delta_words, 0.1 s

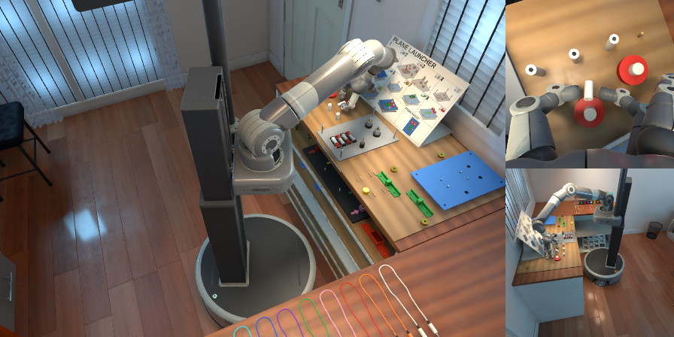R 353 1124 1358, -48 87 7, 4 -5 100, 31, tips 0 -28 157, 30 122 160, 0 26 160, -30 123 159. Base. Camera 1955, -4 76 65, 100 5 0

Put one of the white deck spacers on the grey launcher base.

R down 8 tipaway 0 open 1t500500501i500504496m500500500r500503497
